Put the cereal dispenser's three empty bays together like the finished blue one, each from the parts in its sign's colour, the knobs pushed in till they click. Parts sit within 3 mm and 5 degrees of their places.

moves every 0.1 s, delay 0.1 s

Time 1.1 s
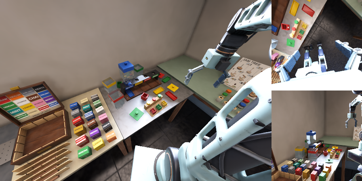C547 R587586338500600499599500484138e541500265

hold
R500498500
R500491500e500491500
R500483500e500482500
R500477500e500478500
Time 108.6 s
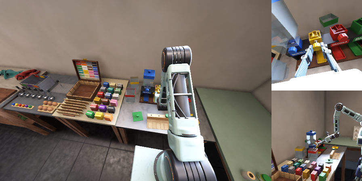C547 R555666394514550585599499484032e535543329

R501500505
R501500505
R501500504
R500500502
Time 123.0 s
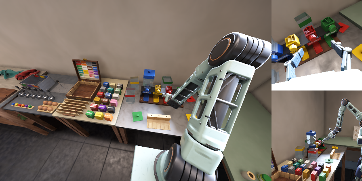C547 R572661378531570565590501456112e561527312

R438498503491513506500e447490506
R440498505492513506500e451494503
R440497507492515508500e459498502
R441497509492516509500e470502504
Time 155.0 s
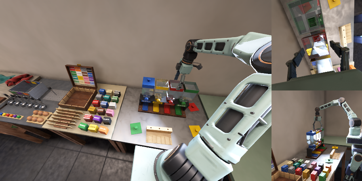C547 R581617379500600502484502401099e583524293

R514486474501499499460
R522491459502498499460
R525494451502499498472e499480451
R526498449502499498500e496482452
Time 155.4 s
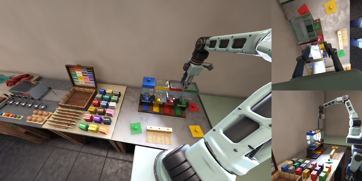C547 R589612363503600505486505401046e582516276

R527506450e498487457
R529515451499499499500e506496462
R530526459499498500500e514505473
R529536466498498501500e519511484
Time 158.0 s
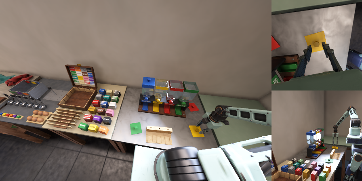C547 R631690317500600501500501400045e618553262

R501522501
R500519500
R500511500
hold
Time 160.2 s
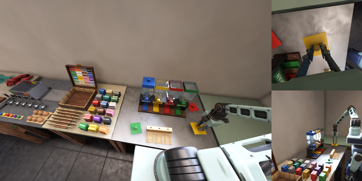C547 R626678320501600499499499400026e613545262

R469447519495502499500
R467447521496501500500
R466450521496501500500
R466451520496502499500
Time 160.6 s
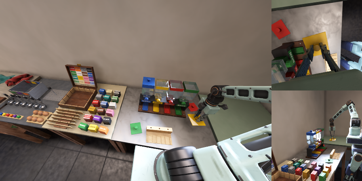C547 R613655329502600492496492400026e602530267

R464450521496502499500
R464450521497502500500
R464450522498502500500
R464451522499502499500
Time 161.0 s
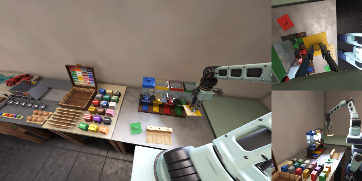C547 R599636337504599488494489401026e593522270

R464453523
R463454526501501500500
R462458529502502500500
R461465534503502501500
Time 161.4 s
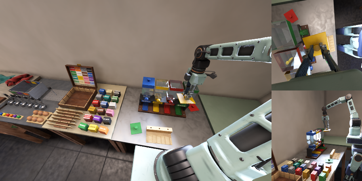C547 R581613350505599489491490401026e580514274

R460471540504502502500
R460481545505502502500
R461491548506502503500
R463498550506503503500
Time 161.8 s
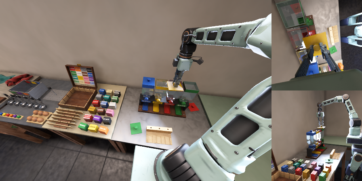C547 R565604366502600494488495401026e577516283

R468502546505503502500
R478508532504502501500
R489514516503502500500
R498516506502501500500
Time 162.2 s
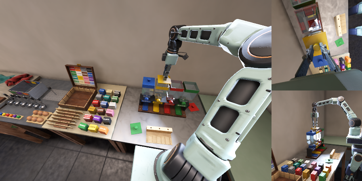C548 R553606383500600500485500401026e575523298

R500515502
R500509500
R501503499
hold
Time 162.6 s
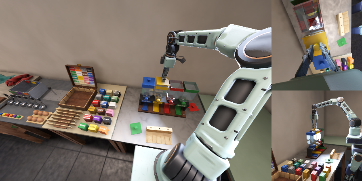C547 R552611384500600501484501401026e575525300

hold
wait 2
R500501500
R500503501
R500505501
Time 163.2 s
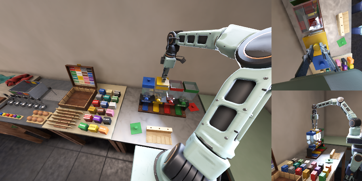C547 R553612384500600501484501401026e576525300

R500505500
R500505500
R500504500
R500504500
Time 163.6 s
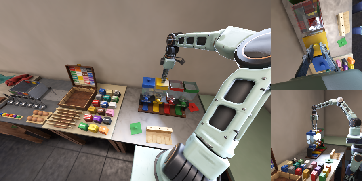C547 R553614384500600501484501401026e576525301

R500504499
hold
R500501500
hold
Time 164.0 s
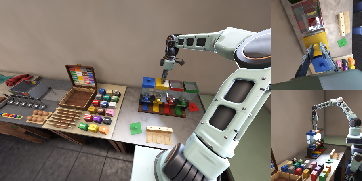C547 R553615384500600501484501401026e576526301

hold
R500500500500500501512
hold
hold
hold
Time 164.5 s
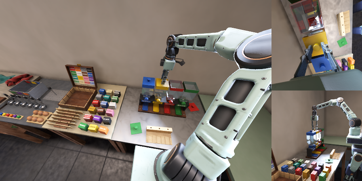C547 R553615384499600501484501401038e576526301

hold
hold
R500487500
R501476500500500500508
R509478499
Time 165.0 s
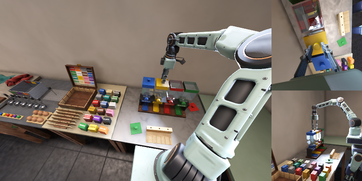C548 R553612384499600501484501401038e576525300

R520486499
R536494497499499501500
R551497496
R558498495499499501500e518506492
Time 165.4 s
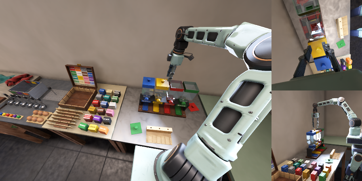C547 R568606383498600500485500401046e581525296

R561498494499498501500e518508493
R560498494499498502500
R559499494500498502500
R560502494501498502500
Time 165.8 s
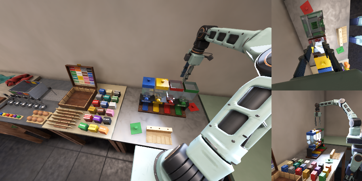C547 R591605380495600499488499401046e587528294

R558506495503498503500
R558512495504499505500
R557519495505499506500
R553527496506498506500
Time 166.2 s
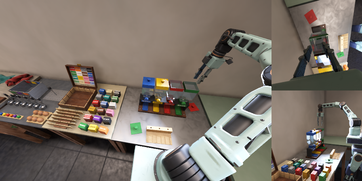C547 R617609378489599504490502401046e598537292

R548534497506497505500
R542541498505496503500
R535547499503495501500
R528553501501494497500
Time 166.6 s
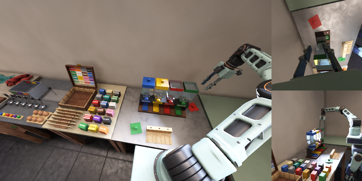C547 R639628376481598510496510401046e610557292

R522557502499494494500
R516557502497493492500
R511558503497493491500
R507560504497494491500
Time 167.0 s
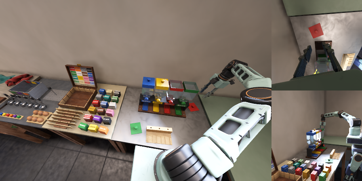C547 R647650376488599506506507400046e611567297

R505559504497494491500e496522513
R503555503498495492500e496520512
R501550503499497494500
R501537501499498497500
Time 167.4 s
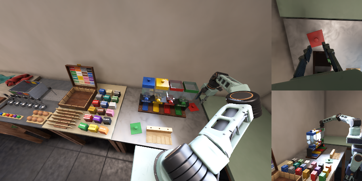C547 R649676377499600501515501401046e610579302

R500525501
R500517500500500499500
R500514500
R500508500
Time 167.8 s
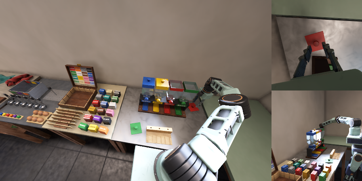C547 R649687378501600500516500401046e609586305

hold
hold
hold
hold
R500510502
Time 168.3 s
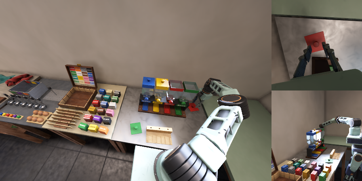C547 R649688378501600500516500401046e609588305

R500520503
R500524502
R501520500
R500511500
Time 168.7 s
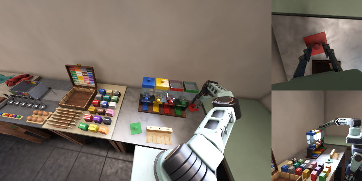C547 R649696378501600500516500401046e607594307

R500504500
hold
R500500500500500500474
hold
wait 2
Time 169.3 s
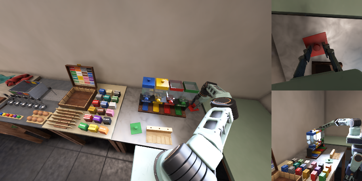C547 R649698378501600500516500401046e606596308

hold
hold
hold
hold
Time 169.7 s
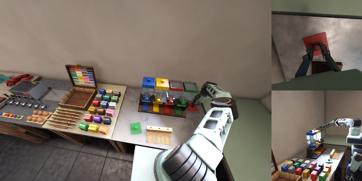C547 R649698378501600500516500401026e606596308

R500500500500500500493
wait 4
R500483500
R500465499
R501449498501501502500
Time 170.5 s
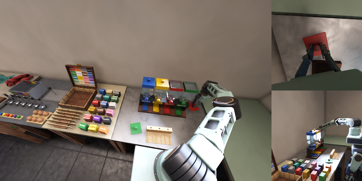C547 R649690378501600501516500401026e608590306

R501443497502503505500
R500437496502504506500
R500437495502504506500
R498438495502505507500
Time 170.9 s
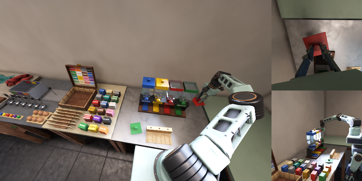C547 R649667377495600504511504401026e611578301

R496437495502506507500
R494438495502506506500e497469490
R491437495501506504500
R486441496500505502500
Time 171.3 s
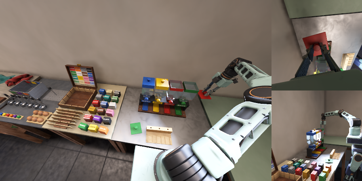C547 R647636374487599508501508400026e610561294

R480442498499505500500
R473445499497504498500
R465450500496504496500
R456461502495504496500
